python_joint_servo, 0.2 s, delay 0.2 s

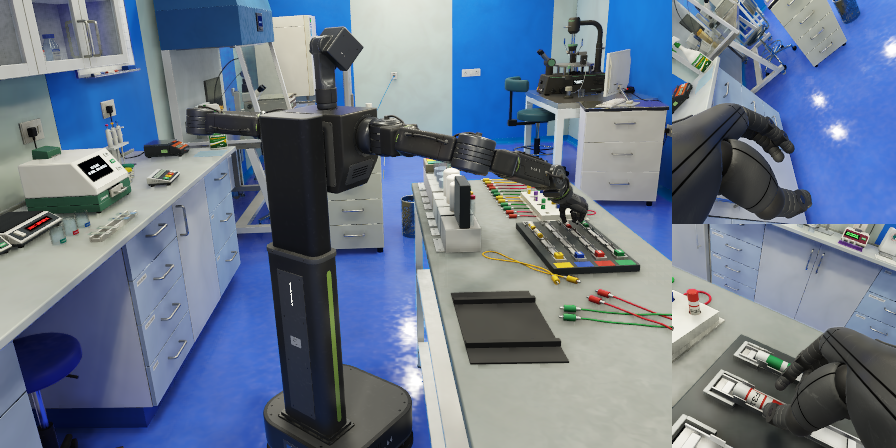R joints 91 106 -113 93 75 -26 55, 398 -622 51, 32 27 -91, 64 -77 0, 7, tips 12 25 104, 13 53 106, 5 37 62, -9 33 55, -18 33 49. L joints 78 126 -87 133 56 -62 66, 280 531 135, 0 1 -100, -67 -74 0, 36, tips 13 -15 105, 20 -64 105, 6 -64 105, -8 -34 55, -18 -33 50. Torso joints 745. Base. Camera -1220 -1184 614, 69 64 -32, 66 -75 -6
right.servo_j([1.593, 1.846, -1.964, 1.616, 1.317, -0.456, 0.967])
right.gripper.move(0.007)
right.move_thumb(0.012, 0.025, 0.104)
right.move_index(0.013, 0.053, 0.106)
right.move_middle(0.005, 0.037, 0.062)
right.move_ring(-0.009, 0.033, 0.055)
right.move_little(-0.018, 0.033, 0.049)
left.servo_j([1.367, 2.198, -1.517, 2.324, 0.985, -1.084, 1.155])
left.gripper.move(0.036)
left.move_thumb(0.013, -0.015, 0.105)
left.move_index(0.020, -0.064, 0.105)
left.move_middle(0.006, -0.064, 0.105)
left.move_ring(-0.008, -0.034, 0.055)
left.move_little(-0.018, -0.033, 0.050)
torso.move(0.745)
base.move(0.000, 0.000, 0.000)

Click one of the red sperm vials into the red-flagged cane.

right.servo_j([1.592, 1.831, -1.967, 1.629, 1.269, -0.460, 1.027])
right.gripper.move(0.000)
right.move_thumb(0.012, 0.031, 0.104)
right.move_index(0.014, 0.044, 0.106)
right.move_little(-0.018, 0.033, 0.050)
